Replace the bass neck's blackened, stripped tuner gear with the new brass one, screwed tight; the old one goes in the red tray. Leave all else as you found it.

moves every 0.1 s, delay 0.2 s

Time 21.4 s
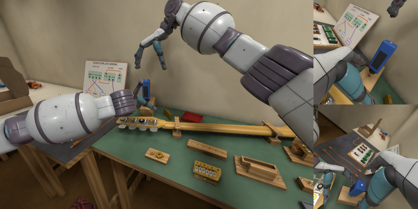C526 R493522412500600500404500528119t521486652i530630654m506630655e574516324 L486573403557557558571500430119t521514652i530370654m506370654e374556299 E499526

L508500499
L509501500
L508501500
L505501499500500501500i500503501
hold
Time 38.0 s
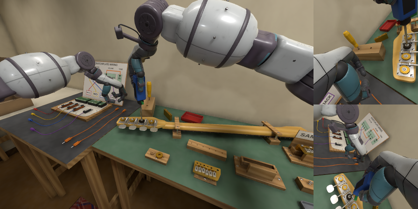C526 R481537377500600501457499590036t521530653i529585654m506587654e598515317 L443573407500600500418500443002t524458633i527426635m509446593e370533297 E499526

hold
hold
hold
hold
hold
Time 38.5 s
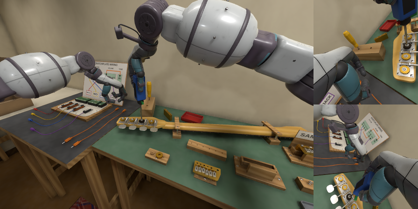C526 R481537377500600501457499590036t521530653i529585654m506587654e598515317 L443573407500600500418500443002t524458633i527426635m509446593e370533297 E499526

hold
hold
hold
hold
hold
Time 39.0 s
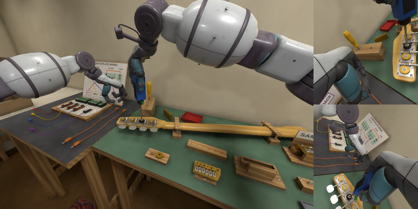C526 R481537377500600501457499590036t521530653i529585654m506587654e598515317 L443573407500600500418500443002t524458633i527426635m509446593e370533297 E499526

hold
hold
hold
hold
hold
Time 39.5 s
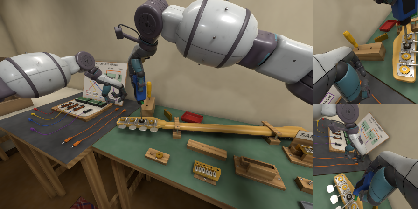C526 R481537377500600501457499590036t521530653i529585654m506587654e598515317 L443573407500600500418500443002t524458633i527426635m509446593e370533297 E499526

hold
hold
hold
hold
hold
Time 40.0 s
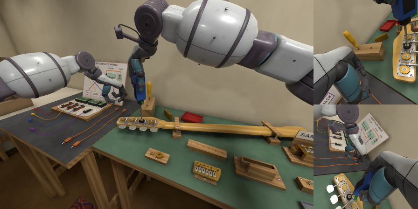C526 R481537377500600501457499590036t521530653i529585654m506587654e598515317 L443573407500600500418500443002t524458633i527426635m509446593e370533297 E499526

hold
hold
hold
hold
hold
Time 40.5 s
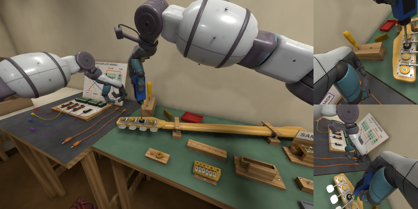C526 R481537377500600501457499590036t521530653i529585654m506587654e598515317 L443573407500600500418500443002t524458633i527426635m509446593e370533297 E499526

Rm500490498
hold
hold
hold
hold
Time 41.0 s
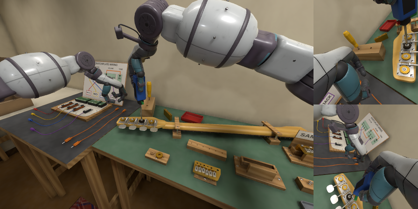C526 R481537377500600501457499590036t521530653i529585654m506587654e598515317 L443573407500600500418500443002t524458633i527426635m509446593e370533297 E499526

hold
hold
hold
hold
hold
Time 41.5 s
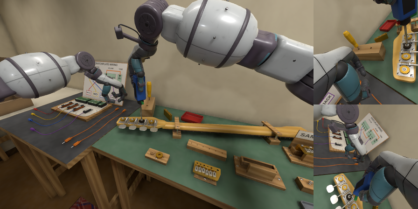C526 R481537377500600501457499590036t521530653i529585654m506587654e598515317 L443573407500600500418500443002t524458633i527426635m509446593e370533297 E499526

hold
R501503501
R501500501e502496498
R500497501
R500493500
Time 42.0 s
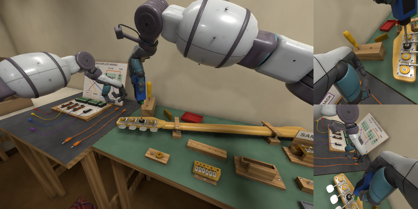C526 R481536377500600501457500590036t521530653i529585654m506587654e598514316 L443572407500600499418500443002t524458633i527426635m509446593e370533296 E499526

R500486502500499500500
R501482505500496500500
R502487513500489500500
R503495521499484500500
R504500526499481501500
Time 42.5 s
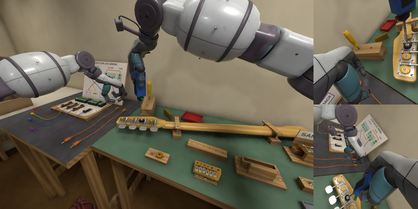C526 R481531379501600500453500588036t521530653i529585654m506587655e597513317 L443572407500600499418500443002t524458633i527426635m509446593e370533296 E499526

R504501526500481501500e494512505 Le500501500
R504500525500481500500e492511505
R503499524500481500500e486509507
R503500525500481500500e485509506
R503500525500481501500
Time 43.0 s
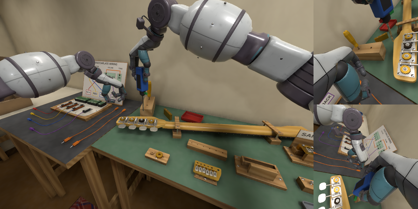C526 R483531392501600499425501567036t521530653i529585654m506587655e592519320 L443572407500600499418499443002t524458633i527426635m509446593e370533296 E499526

R504501526500481500500
R504500526501481500500
R503500525501481500500
R503499525500481500500
R503499525500481500500
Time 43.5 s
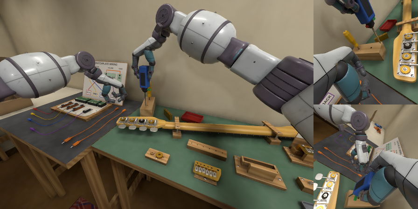C526 R485532405501600500407501536036t521530653i529585654m506587655e579522324 L443573407500600499418499443002t524458633i527426635m509446593e370533296 E499526

R503500524500482499500
R502500515501489499500
R500498504501496499500
R501497499
hold
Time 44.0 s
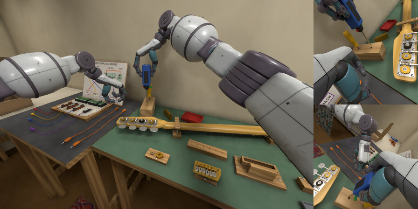C526 R487532416501600499400501509036t521530653i529585654m506587655e560518325 L443573407500600499418499443002t524458633i527426635m509446593e370533296 E499526

R500499500
hold
R499502501
R500507502501500500500
R501510502502500500500
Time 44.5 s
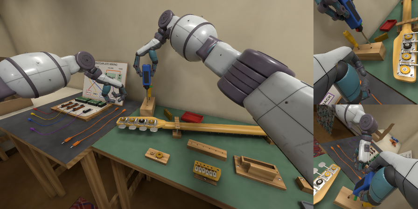C526 R487532416501600499400501509036t521530653i529585654m506587655e559518326 L443573407500600499418499443002t524458633i527426635m509446593e370533296 E499526

R501511502
R500510501
R500509500
R500506499e505501501
Rt503530491m501489496
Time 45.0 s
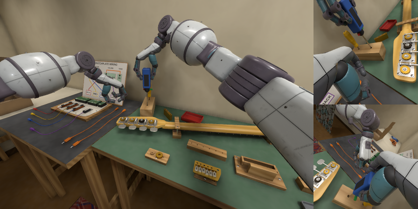C526 R487538417501600501400501509036t521530653i529585654m506587655e562523326 L443573407500600499418499443002t524458633i527426635m509446593e370533296 E499526

hold
R500500500
R500500500
hold
R500501500 L501500498500499500500
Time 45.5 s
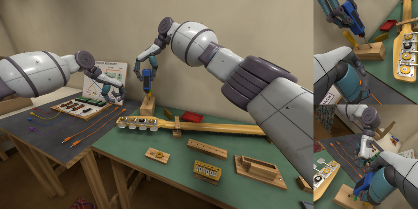C526 R487539417501600501400501509036t521530653i529585654m506587655e563522326 L443572407500600499418499443002t524458633i527426635m509446593e370533296 E499526

R500509500 L511502488500493500500
R500521499 L522503476500486500500
R500531500 L528504469500482500500e483489482
R501541503 L529505469500480500500e486486484
R501541506 L529509472500480500500e491488489
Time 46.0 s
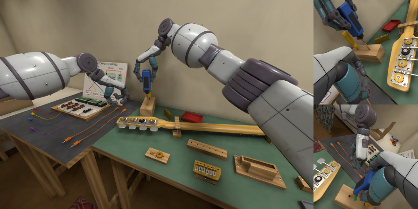C525 R486545417502600502400501509036t522529653i529585654m506586654e565525328 L452573398500600500432500427002t524458633i527426635m509446593e365531293 E499526

R501518503t502524494i500484496m500491498 L529507471500481499500e495489493
R500503498t501509498i500494499m500497499 L528502468500481499500
R501498498t499500500i499500500m500500499 L526500471500481500500
R500483501t499500500i500501500m500501500 L524505481500481500500
R501464502t500500499m500501500 L522506489500481500500
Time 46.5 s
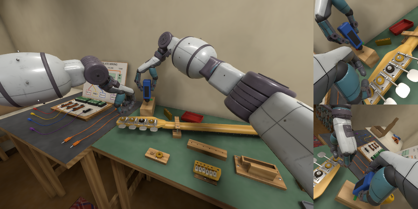C526 R487552417501600501400501509039t522527653i529586655m506587654e568531327 L467575382500600500462500407002t524458633i527426635m509446593e364525289 E499526

R499452500i500500499m500501500 L520505491499481500500e517491514
R499453498t500498500i500502500m500503500 L519502490499481500500e519489515
R500468499t500494500i500507500m500506500 L513501494500488500500
Rt500491500i500510500m500509500
R500501502t500493500i500508500 L500502502500499501500
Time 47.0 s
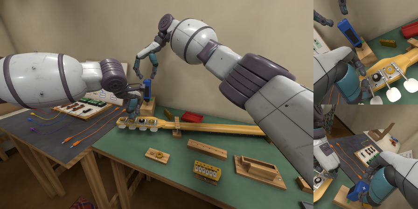C526 R487532417501600501400501509046t522525653i529590655m506591654e560519326 L476577378500600500490500401002t524458633i527426635m509446593e371521295 E499526

hold
hold
hold
L500499499
hold
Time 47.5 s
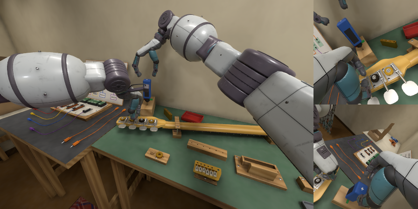C526 R487532417501600501400501509060t521518653i529598654m506598654e560518326 L476577378500600500491500400002t524458633i527426635m509446593e371521295 E499526

R500501500 L500500499
hold
hold
hold
Rt500499501i500502501
Rt500493502i499509502m500488495
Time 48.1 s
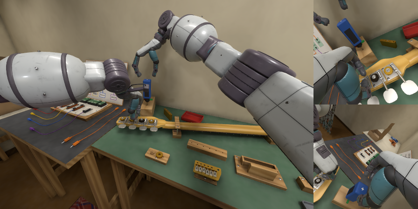C526 R487532417501600501400501509060t521518653i529598654m506598654e560518326 L476577378500600500491500400002t524458633i527426635m509446593e371521295 E499526

Rt500483502i496519501m500472479
Rt500479500i493525498m501463458
Rt500478497i494517497m502472455
Rt500485497i496511497m502487468
hold
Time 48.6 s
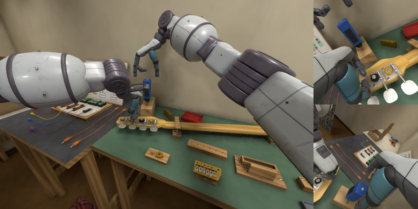C526 R487532417501600501400501509079t521492653i522626654m508556606e560518326 L476577378500600500491500400002t524458633i527426635m509446593e371521295 E499526

Rm501498492
Rm500500494
Rm500500496
L504501500
L512504500500501499500
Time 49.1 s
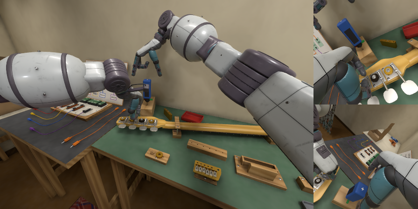C526 R487532417501600501400501509086t521486652i521630653m509554593e560518326 L476577378500600500491500400002t524458633i527426635m509446593e371521295 E499526

R500500500 L516507500
L512509501
L505509501
L501507500500500500500
L500506499
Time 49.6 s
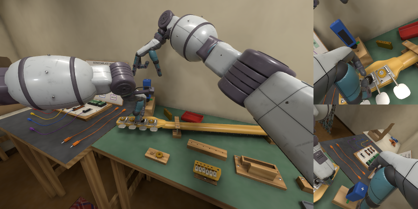C526 R487532417501600501400501509086t521486652i521630653m509554593e560518326 L481581378500600500490500401002t524458633i527426635m509446593e374523298 E499526

L500505499
L500504500
hold
hold
hold
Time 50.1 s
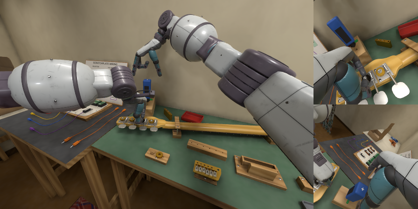C526 R487532417501600501400501509086t521486652i521630653m509554593e560518326 L481583378500600500490500401002t524458633i527426635m509446593e374524299 E499526

L500499501t500498500i500501500
Lt500495500i501504500
hold
Lt500496500i501504500
Lt500501500i499500500
Lt500499499i500502499m500500498
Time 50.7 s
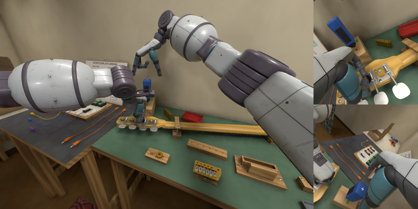C526 R487532417501600501400501509086t521486652i521630653m509554593e560518326 L481582378500600500490500401000t524454633i528429635m509446593e374524299 E499526

Lm500501496
Lt500497499i500503499
Lm500500496
Lm500500496
hold
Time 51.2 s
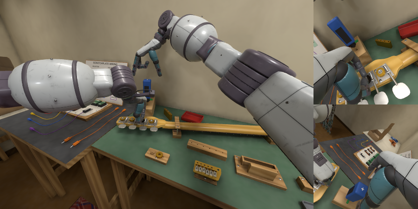C526 R487532417501600501400501509086t521486652i521630653m509554593e560518326 L481582378500600500490500401000t524454633i527430635m509446589e374524299 E499526

Li501503499m500499497
hold
Rt500508501i500497501 Lt501498499
Rt500512501i500493502 L500499500
Rt500513501i500490502 Le500494499
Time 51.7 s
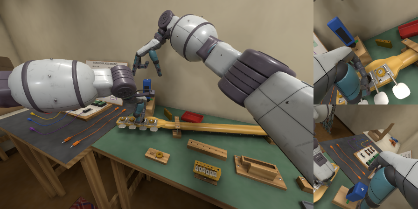C526 R487532417501600501400501509079t521491653i521628653m509554593e560518326 L481582378500600500490500401000t524453632i528431635m509445584e374524299 E499526

Rt500511500i500490501 L500498500
Rt500510500i500490500
Rt500510500i500491500 L500498500
Rt500509497i500490500 L500496500
Rt501510490i500490496 L499493500t500498500i500502499
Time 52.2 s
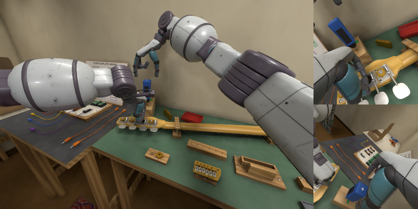C526 R487533417501600501400501509055t522508653i521612655m509554593e560519326 L481582378500600500490500401000t525453632i528432635m509445584e375522298 E499526

R500500495t502511483i501490491 L493490501500503500500
R501502486t502508485i502491486 L483488504500508500500
R502504480t501506490i502492485 L476488508500511500500
R502505478t500507496i502491490e532511498 L473489511500513500500
R502505478i502491496e528509498 L474492515500514500500
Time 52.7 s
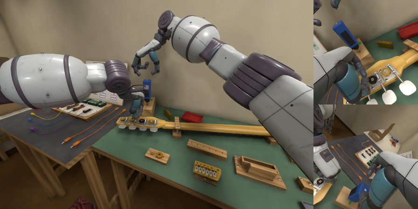C526 R487534411502600502400501509029t524524634i524593637m509554593e568522326 L474576380500600500478500402000t524452633i528432635m509445584e370522294 E499526

R502505478t500502500i500497499e526510497 L476495518500516500500
R502506479i500497500e522511498 L478498521500517500500
R501508481i500498500e519509498 L479501524500518499500
R501509484499504501500t500503500 L479501525500518499500
R501511485499511500500t500503499i500497499 L479501525500518500500
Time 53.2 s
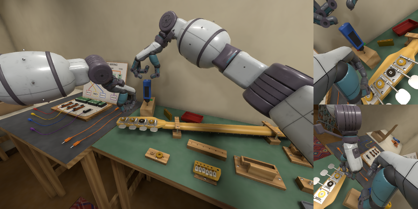C526 R488536401501600502400501509022t524528634i525586635m509554593e581527324 L463574389500600500452500412000t524452633i528432635m509445584e365526290 E499526

R501512487499517500500t500501500i500499500 L480500524500517500500
R501513489500519501500i500499500 L480500524500517500500
R501514490500520501500t500501500i500501500 L479501524500518500500e511509512
R501515491500519501500e522501492 L480502525501518500500e513508514
R501515491500519501500 L484501519501513500500
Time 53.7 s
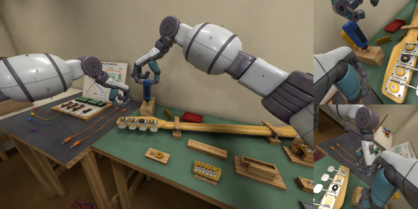C526 R488543393501600501409501541018t524531633i525584635m509554593e594530321 L451574403500600499424500435000t524452633i528432635m509445584e368531294 E499526

R501514491500519501500 L492500509500506500500
R501515491500519500500
R501515491500519500500 L500500500
R500515491500520500500
R500516491500520500500e508497496
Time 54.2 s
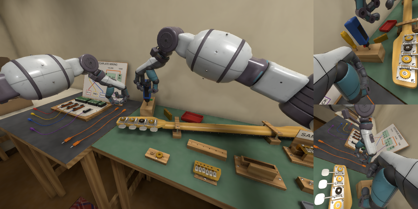C526 R489552389501600501429500570018t524531633i525585635m509554593e603531318 L447575407501600500419500442000t524452633i528432635m509445584e371534297 E499526

R500515491500519500500e505494497
R501514491500519500500
R501514491500519500500
R500515491500519500500
R500515492500520500500
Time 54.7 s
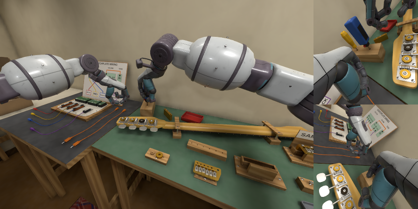C526 R489560384500600500458500591018t524531633i525585635m509554593e605529316 L447575407500600500419500442000t524453633i528432635m509445584e371534297 E499526

R500515492500520499500 L500500500500501500500
R501515491500519499500
R500515491500519499500e490496504
R500514492500519500500
R500514492500518500500
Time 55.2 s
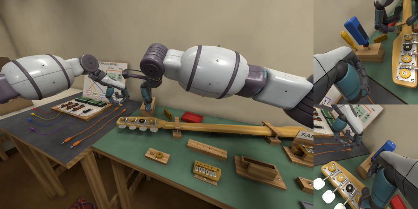C526 R489567380500600500493500600018t524531633i525585635m509554593e602529318 L447575407500600499418500443000t524453633i528432635m509445584e371534297 E499526

R501515494500514499500
R500515497
R499514498
R500514499
R500511500499500500500
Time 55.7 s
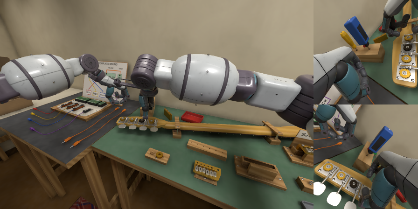C526 R489575378500600501509499600018t524531633i525585635m509554593e599532319 L448575407500600500418500443000t524453633i528432635m509445584e371534297 E499526

R500506500
R500501500500500500500
L500500500
hold
R500500500
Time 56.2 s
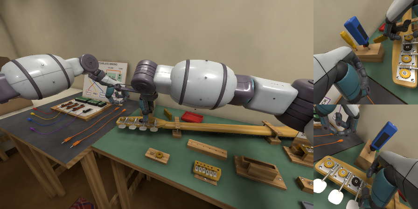C526 R489577378500600500509500600018t524531633i525585635m509554593e599533319 L448575407500600500418500443000t524453633i528431635m509445584e371534297 E499526

hold
L500501501
L500501502
hold
L500500500
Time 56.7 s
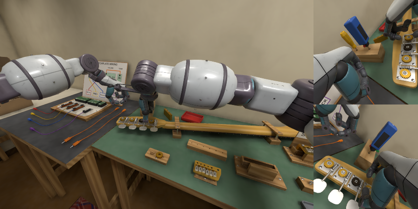C526 R489577378500600500509500600018t524531633i525585635m509554593e599533319 L448575408500600499418500443000t524453633i528431635m509445584e371534297 E499526

hold
R499500500
R492501501e494496502
R486503502
R484504502
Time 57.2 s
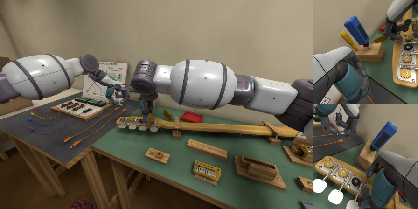C526 R487578378500600500509500600018t524531633i525585635m509554593e598533320 L447575408500600500418500443000t524453633i528431635m509445584e371534297 E499526

R487507502500501500500
R493508501
R498510500
R500509500
R500507500
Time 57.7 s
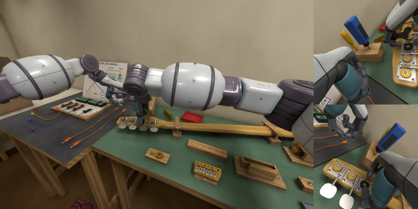C526 R483581379500600500510500599018t524531633i525585635m509554593e593535322 L447575408500600499418500443000t524453633i528431635m509445584e371534297 E499526

hold
hold
Rt500501500i500499500
Rt500505500i500495500
hold
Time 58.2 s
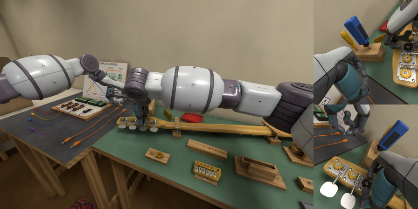C526 R483583379500600500510500599017t524532633i525585635m509554593e593536322 L448575408500600500418500443000t524453633i528431635m509445584e371534297 E499526

Ri500495500
Ri501495500
Rt500497500i500495500
Rt500499499i500499499
Rt500502499i500499499m500500498
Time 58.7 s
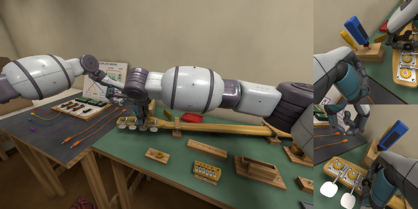C526 R483583379500600500510500599011t524535633i526578636m509554593e593536322 L447575408500600500418500443000t524453633i528431635m509445584e371534297 E499526

Rm500500496
Rt500503499i500497499
Ri501496499m500500496
Rm500500497
Rm500500497
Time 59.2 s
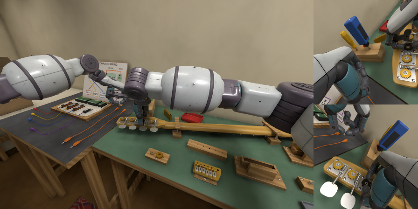C526 R483583379500600500510500599010t524536633i526578635m509554588e593536322 L447575408500600500418500443000t524453633i528431635m509445584e371534297 E499526

hold
R500499500
R500497500
R500493500
R501488500t501504499i501495498m500500498
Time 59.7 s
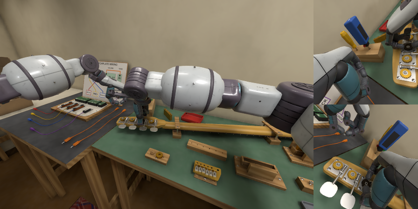C526 R483582379500600500510500599009t524536633i527577635m509554585e593535322 L447575408500600499418500443000t524453633i528431635m509445584e371534297 E499526

R502480501t500503500i500496499m500501497e500487499
R505475502500499500500e505484497
R518480506499494498500t500503499e516488493
R533492510498488495500m500500499e528496489
R545499515497484494500e537502485
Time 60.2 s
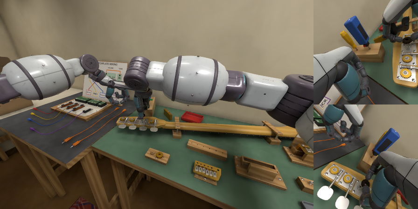C526 R486573380501600500506500600010t524536634i526577636m509555583e596530321 L448575408501600500418500443000t524453633i528431635m509445584e372534298 E499526

R550503516497482494500t501504498i501496498m500500498e538502483
R551503516497482494500t501505498i501495498e539504481
R551504515497483494500t501506497m500500498e534504482
R550504516497483494500i501494497e531503482
R550504516497482494500t500507497i501493497m500501499e529503482
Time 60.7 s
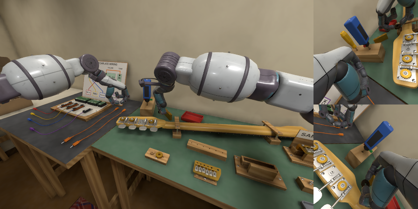C526 R515574388515599497473507596010t524536633i526577636m509555580e615531312 L447575408500600500418500443000t524453633i528431635m509445584e371534297 E499526

R551504516497482494500m500501499e526504483
R551505515497483494500e522504485
R551504515498483494500t501507497e520504486
R550505515498482494500e518505487
R548506515497483493500e513505490
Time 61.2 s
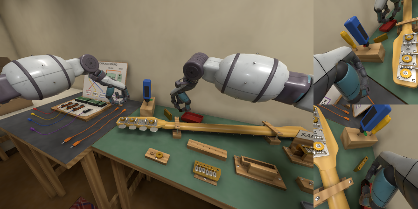C526 R540576396526596499447516584010t524536633i526577636m509556579e628533303 L447575408500600500418500443000t524453633i528431635m509445584e371534297 E499526

R543507514497484494500e510503491
R528517508498490496500
R513525503
R503520501
R500507501t500505498i501495497
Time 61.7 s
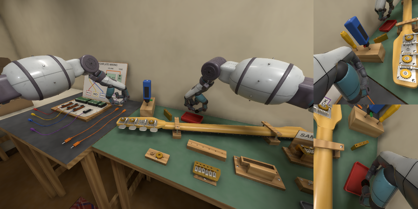C526 R558585402534594501432524569010t524536633i526577636m509556579e633537300 L447576408500600499418500443000t524453633i528431635m509445584e371534298 E499526

Rt500504499i501496498
Rt500503499i501497498m500499501
R500501500
R499508502501499500500m500499502
R498516503i500497499
